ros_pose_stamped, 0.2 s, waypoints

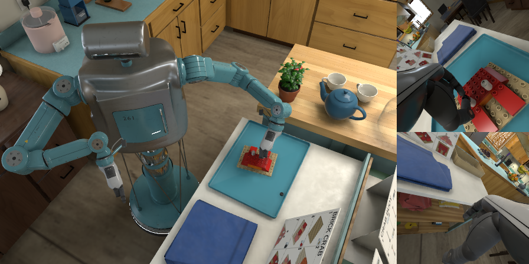R 352 -122 983, 0 0 -100, 99 16 0, 54, tips 15 0 124, 16 95 125, 6 43 74. L 252 500 881, 2 -2 -100, -78 62 -3, 4, tips 18 -32 107, 18 -58 109, 7 -45 63. Base. Camera 1050 115 2130, -62 8 -78, 19 98 -6
right_pose: {position: {x: 0.3520, y: -0.1224, z: 0.9828}, orientation: {x: 0.649, y: 0.761, z: 0.002, w: 0.000}}
right_gripper: {position: 0.0543}
right_thumb: {thumb_x: 0.0153, thumb_y: -0.0003, thumb_z: 0.1241}
right_index: {index_x: 0.0156, index_y: 0.0945, index_z: 0.1250}
right_middle: {middle_x: 0.0062, middle_y: 0.0434, middle_z: 0.0744}
left_pose: {position: {x: 0.2519, y: 0.5000, z: 0.8805}, orientation: {x: -0.436, y: 0.900, z: -0.014, w: 0.006}}
left_gripper: {position: 0.0039}
left_thumb: {thumb_x: 0.0177, thumb_y: -0.0324, thumb_z: 0.1074}
left_index: {index_x: 0.0182, index_y: -0.0576, index_z: 0.1088}
left_middle: {middle_x: 0.0066, middle_y: -0.0451, middle_z: 0.0633}
base: {forward: 0.0000, left: 0.0000, turn_left: 0.000}

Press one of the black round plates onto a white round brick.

right_pose: {position: {x: 0.3520, y: -0.1221, z: 0.9829}, orientation: {x: 0.649, y: 0.761, z: 0.002, w: 0.000}}
right_gripper: {position: 0.0550}
right_thumb: {thumb_x: 0.0153, thumb_y: -0.0005, thumb_z: 0.1240}
right_index: {index_x: 0.0156, index_y: 0.0950, index_z: 0.1250}
right_middle: {middle_x: 0.0062, middle_y: 0.0434, middle_z: 0.0742}
left_pose: {position: {x: 0.2516, y: 0.5002, z: 0.8804}, orientation: {x: -0.436, y: 0.900, z: -0.014, w: 0.006}}
left_gripper: {position: 0.0003}
left_thumb: {thumb_x: 0.0185, thumb_y: -0.0425, thumb_z: 0.1023}
left_index: {index_x: 0.0202, index_y: -0.0478, index_z: 0.1036}
left_middle: {middle_x: 0.0066, middle_y: -0.0452, middle_z: 0.0633}
